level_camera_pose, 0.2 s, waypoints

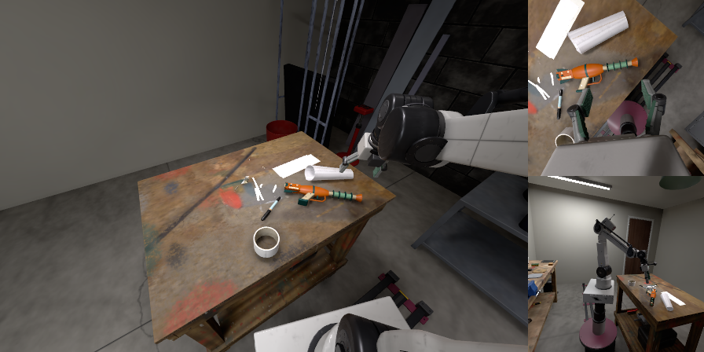R 308 399 467, 7 93 35, 97 1 -22, 90. Base. Head -12 42. Camera 582, 0 67 74, 100 0 0
R577600367507593535597501478090 B500500500 E500500

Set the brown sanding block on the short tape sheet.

R577600367508593535597501477090 B498508451
